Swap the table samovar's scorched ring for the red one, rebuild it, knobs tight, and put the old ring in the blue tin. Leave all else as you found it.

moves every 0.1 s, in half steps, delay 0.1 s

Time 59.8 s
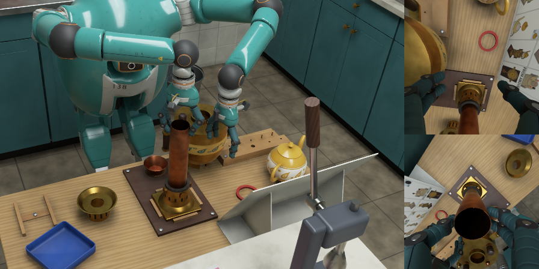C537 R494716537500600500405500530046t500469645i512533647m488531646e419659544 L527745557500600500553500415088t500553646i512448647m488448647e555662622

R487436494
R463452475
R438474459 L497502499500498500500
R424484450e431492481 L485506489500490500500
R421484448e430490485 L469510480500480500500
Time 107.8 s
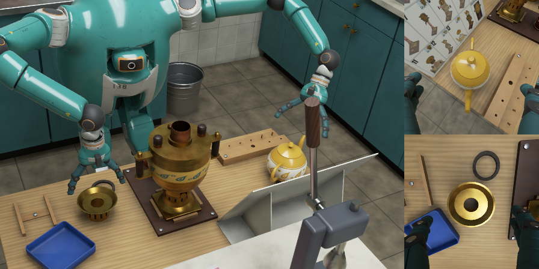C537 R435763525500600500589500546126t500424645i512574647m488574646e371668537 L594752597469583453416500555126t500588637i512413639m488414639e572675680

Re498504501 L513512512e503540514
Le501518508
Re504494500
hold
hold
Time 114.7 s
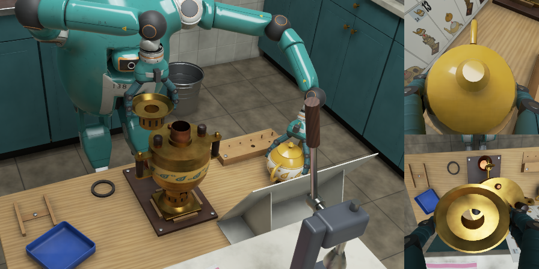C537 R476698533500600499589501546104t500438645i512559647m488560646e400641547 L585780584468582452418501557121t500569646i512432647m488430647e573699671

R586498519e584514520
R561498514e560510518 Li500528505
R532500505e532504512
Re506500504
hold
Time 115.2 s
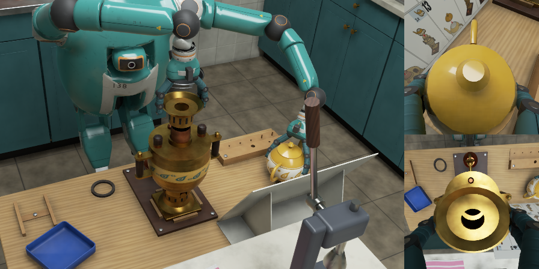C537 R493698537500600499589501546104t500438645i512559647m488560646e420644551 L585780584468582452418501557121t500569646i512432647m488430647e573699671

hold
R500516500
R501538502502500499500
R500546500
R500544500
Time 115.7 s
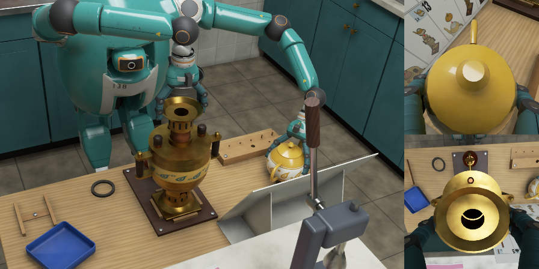C537 R493704537500600500589500546104t500438645i512559647m488560646e419646550 L585780584468582452418501557121t500569646i512432647m488430647e573699671

R500538500
R500528500e501504497
R500514500
hold
hold
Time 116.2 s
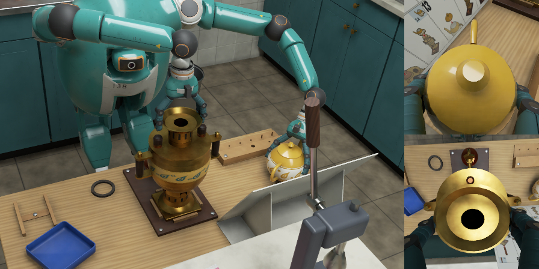C537 R493711537500600500589500546104t500438645i512559647m488560646e419648548 L585780584468582452418501557121t500569646i512432647m488430647e573699671

hold
Lt500476505i500529505m500525505
hold
R500500500t500529501i500479502m500478502
Rt500524503i500483503m500481503
Rt500508503i500495503m500494503
Rt500495502i500505502m500504502
Rt500490501i500509501m500508501
Rt500492500i500508500m500507500
Ri500509499
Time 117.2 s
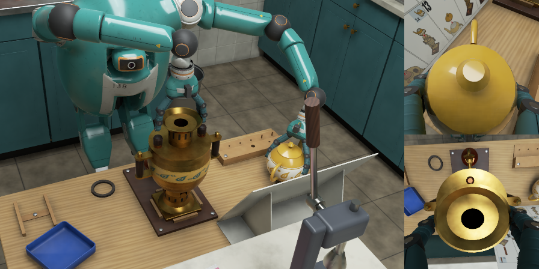C537 R493711537500600500589500546116t500432647i512565648m488565648e419648548 L585780584468582452418501557121t500570646i512432647m488431647e573699671

Rt500496499m500506499
Rt500497499i500504499
R500498500 L500498500
R500476500 L500476500
R498452501 L500448500
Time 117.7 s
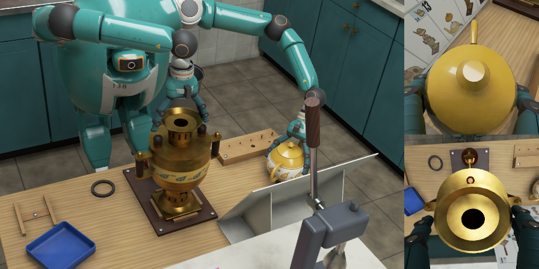C537 R493711537500600500589500546126t500425646i512574647m488574647e419648548 L585780584468582452418501557121t500570646i512432647m488431647e573699671

R482444509498492501500 L501414497e503446514
R461450517500482500500 L501396502
R441472524500474500500 L498386501
R425498528500468500500 L495390498
R421510529500464500500e422492484 L486394492500502500500
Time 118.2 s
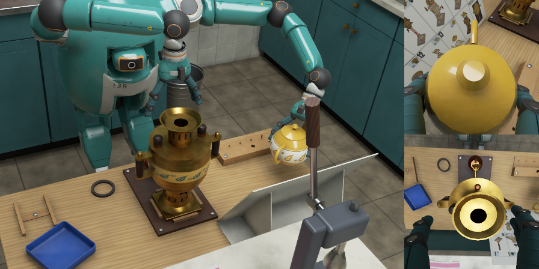C537 R485700540500600499583500556126t500425645i512574647m488574647e410643549 L585759584468582452417500556121t500570646i512432647m488431647e574687675

R419512530501462502500e422492491 L476396488
R420510532501462502500 L464402484501504502500
R420512532501464502500 L455406476
R424520531501464502500 L447414473502504499500
R430526528501462502500 L444414470500504500500
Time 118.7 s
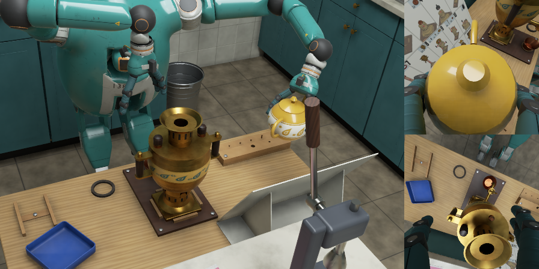C537 R464702548500600499559501581126t500425645i512574647m488574647e388642546 L577732580467582453418500558121t500570646i512432647m488431647e573677677

R435536526501462502500 L442412470500504500500
R439544525503464501500e444518498 L442414470501504502500e498478473
R444554521502464499500e451520499 L442416470501504502500t500477505i500529505
R449562519500464500500 L442414470500504500500
R453570518501464502500 L438422470500506500500
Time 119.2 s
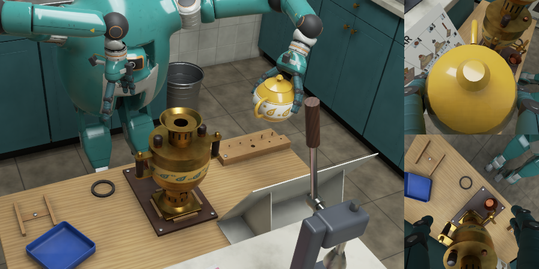C537 R446713555501600500527500596126t500425645i512574647m488574647e372647545 L562709571465582454420499560121t500570646i512432647m488431647e572671671

R457572516500464500500 L434426467500508500500
R464562513500470500500 L426438462500510500500
R474544510500478500500 L418450458500514500500
R485524506500488500500 L413468456500516500500
L410482453500518500500e483492425
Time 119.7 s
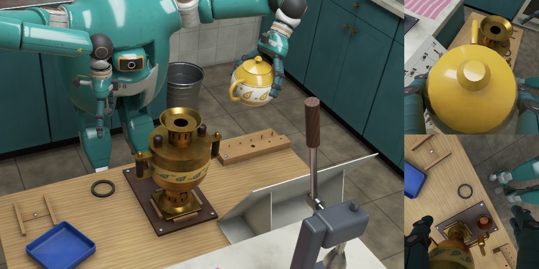C537 R436730559500600500498500600126t500425645i512574647m488574647e364655543 L543691562461582458426499567121t500570645i512433648m488432647e571668656

R500502500e503494501 L407492451500520500500e478492425
R500500500 L408498453500522500500
L405498452500522500500
L408504453500520500500
L407500451498520501500
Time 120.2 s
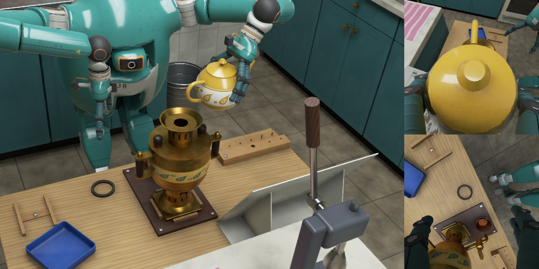C537 R435731560500600500496500600126t500425645i512574647m488574647e364655543 L517690548454582466440499580121t500571645i512433648m488432647e564668635

L412500454500520500500
L427502463500518500500
L445500473498512501500e468494459
L471498485498506501500e482492481
hold
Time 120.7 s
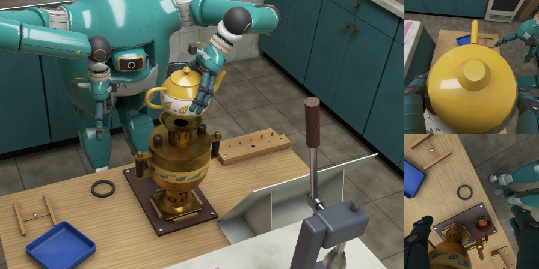C537 R435731560500600500496500600126t500425645i512574647m488574647e364655543 L496691537449582474454499589121t500571645i512433648m488432647e553668617

L501496502500500500500
hold
R500504500t500504500i500496500m500496500 L500500500
R500526500t500512500i500488500m500488500 L502508499496500500500
R500552500t500512500m500488500 L502520499494500500500
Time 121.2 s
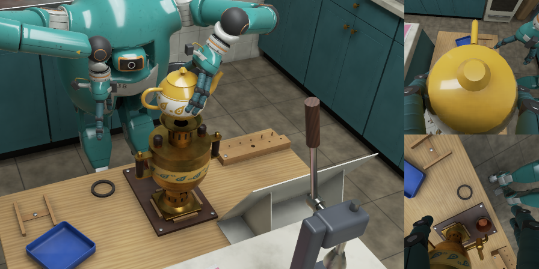C537 R435731560500600500496500600126t500425646i512573647m488573647e364655543 L494690537449582475455499589121t500571645i512433648m488432647e552667616

R500578500t500510499i500490499m500489499 L504526500
R500598500t500507499i500490499m500489499 L503524501
R498608501t500506500i500489500m500489500e530550478 L500524500
R497606499t500506500i500488500m500488500 L500522500
R500604500t500506500i500488499m500487497 L501512502
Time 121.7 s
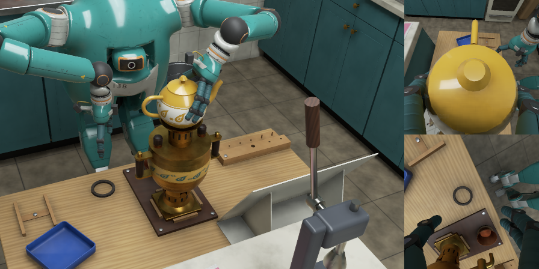C537 R435753560500600500496500600097t500441645i512556647m488555646e370666538 L495697537448581473455501589121t500571645i512433648m488432647e554671617

R500602500t500507500i500488496m500488494
R498584501t500508500i500488490m500487488 L500500500
R498564501t500509500i500486485m500487487
R500534500t500509497i500489488m500489490
R500512500498500501500t500509493i500490493m500490495
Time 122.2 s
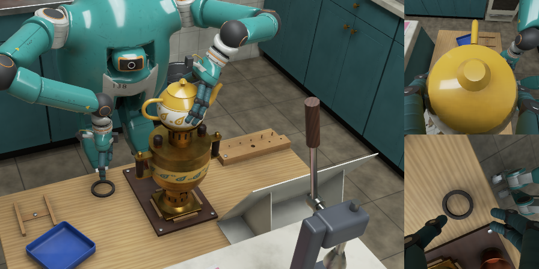C537 R435778560500600500496500600067t500451645i512536638m488534636e375681534 L495699537448581473455501589121t500571645i512433648m488432647e554672617

R500500500t500509489i500490497m500491498
Rt500513486i500489499m500492499
Rt500511490i500495500
Rt500509494i500495500m500495500
Rt500506498i500497500m500496500
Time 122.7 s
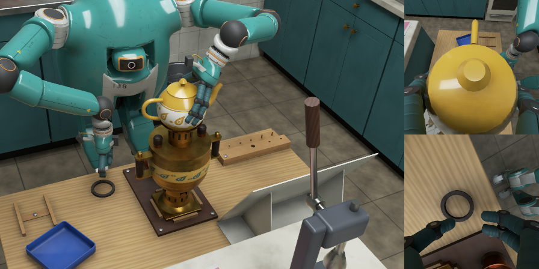C537 R435779560500600500496500600036t500468631i512521631m488522631e376682534 L495699537448581473455501589121t500571645i512433648m488432647e554672617

Rt500505500
Rt500508500
hold
Rt500505500
R500506500t500500499i500498499m500498499 L500502500t500484504i500521504m500516504
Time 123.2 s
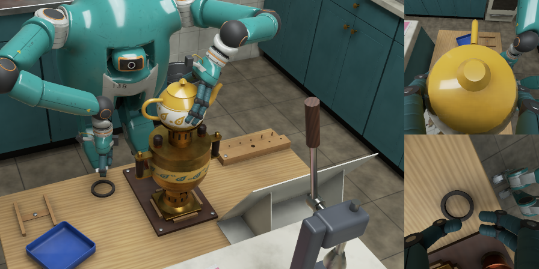C537 R435779560500600500496500600023t500478629i512518631m488518631e376682534 L495699537448581473455501589121t500571645i512433648m488432647e554672617

R496528500t500501500i500499500m500499500 Lt500495502i500506502m500505502
R493552498t500502499i500497499m500497499e507528497 Lt500501500i500499500m500499500
R493558498t500500501i500500501m500501500 L500500500t500502500i500498500m500498500
R498552501t500501500 Lt500502501i500497500m500497500
R500540500t500500501 Lt500503500i500497499m500497500
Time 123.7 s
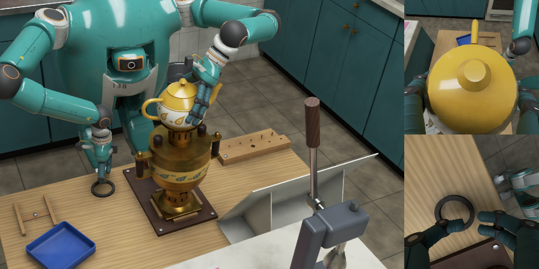C537 R434788560500600500496500600019t500481629i512517630m488516630e378687534 L495699537449581473455501589126t500574644i512430647m488429646e554672617

R500526500i500501500 Lt500509495i500486493m500488494
Lt500514491i500481489m500484490
Lt500514490i500485491
Lt500506496i500494496m500493496
Ri500501501m500500501 Lm500499500
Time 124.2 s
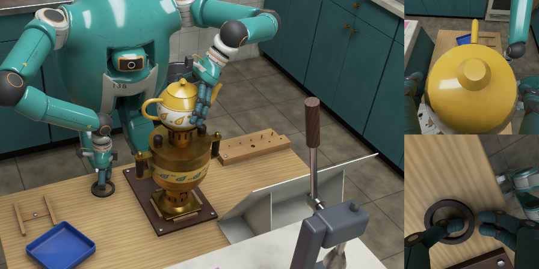C537 R434794560500600500496500600020t500481629i512517630m488518630e379692534 L495699537448581473455501589126t500588637i512413639m488414639e554672617

Lt500498502
Ri500502501 Lt500498502m500502501
Rt500505500i500496500m500495500
hold
hold
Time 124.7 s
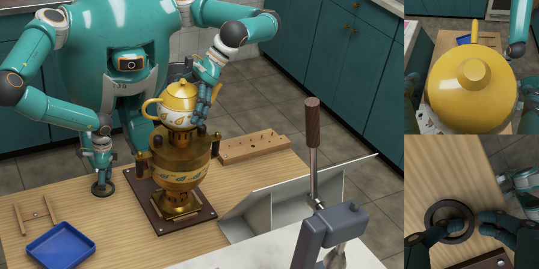C537 R434794560500600500496500600019t500481629i512517630m488517630e379692534 L495699537448581473455501589126t500588637i512413638m488413639e554672617

Rt500503500i500496500m500496500
R499500498t500503501i500496501m500496501
Ri500496501m500496501
Rt500503500i500496500m500496500
R500502500t500504500i500495500m500495500
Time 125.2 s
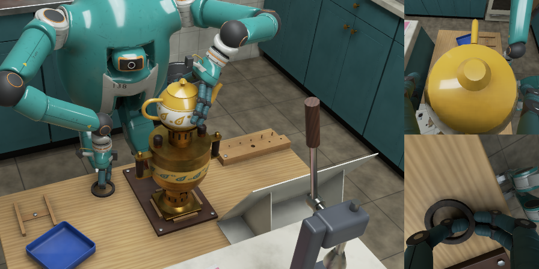C537 R434794560500600500496500600006t500487630i512511630m488511631e379692534 L495699537448581473455501589126t500588638i512413638m488413639e554672617

Rt500504500i500495500m500495500
Rt500500499i500499500m500499500
Rt500502497i500499498m500498498
R499502498t500505496i500497497m500497497
R499500498t500506496m500496497
Rt500506497i500496498
